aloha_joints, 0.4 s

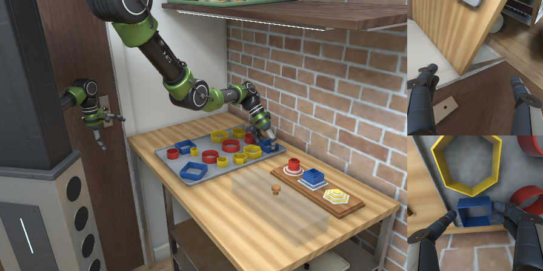R joints 27 30 50 -43 -85 -58, 565 -566 39, 18 -20 -96, 74 67 0, 67, tips 0 -43 145, 12 41 147, -12 41 147. L joints -18 -8 112 4 -108 -3, 457 78 100, 53 -27 -80, -76 27 -60, 126, tips 0 75 145, 12 -74 147, -12 -74 147. Torso joints 769. Base. Camera -713 -603 682, 88 21 -43, 21 -98 -4
[-0.311, -0.144, 1.961, 0.064, -1.877, -0.059, 1.00, 0.000, 0.075, 0.145, 0.012, -0.074, 0.147, -0.012, -0.074, 0.147, 0.471, 0.532, 0.880, -0.744, -1.486, -1.016, 0.53, 0.000, -0.043, 0.145, 0.012, 0.041, 0.147, -0.012, 0.041, 0.147, 0.769, 0.000, 0.000, 0.000]

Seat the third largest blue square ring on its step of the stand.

[-0.311, -0.144, 1.961, 0.064, -1.877, -0.059, 1.00, 0.000, 0.075, 0.145, 0.012, -0.074, 0.147, -0.012, -0.074, 0.147, 0.470, 0.541, 0.841, -0.745, -1.464, -0.995, 0.33, 0.000, -0.038, 0.145, 0.012, 0.032, 0.147, -0.012, 0.032, 0.147, 0.769, 0.000, 0.000, 0.000]
